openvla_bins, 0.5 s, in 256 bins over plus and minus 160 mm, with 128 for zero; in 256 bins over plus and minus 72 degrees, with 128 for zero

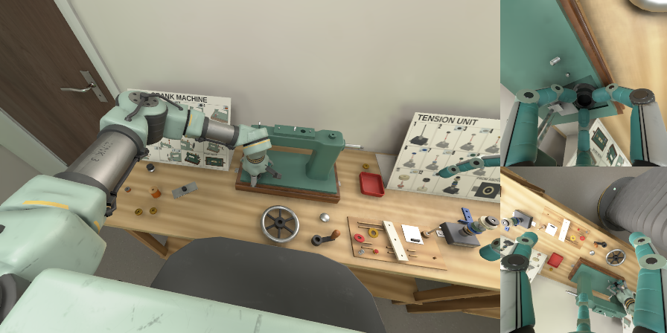R 391 71 316, 0 62 79, -99 -13 10, 142, tips 0 -82 147, 71 41 147, -71 41 147. L 23 28 769, 4 41 91, -15 90 -40, 27, tips 0 22 132, 17 -10 133, -19 -11 133. Base. Head 10 52. Camera 692, 0 -62 -79

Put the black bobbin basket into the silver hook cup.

128 128 128 128 128 128 255 128 128 128 128 128 128 128 128 128 128 128 128 128 128 128 43 128 133 130 133 125 131 122 125 131 128 128 128 128 128
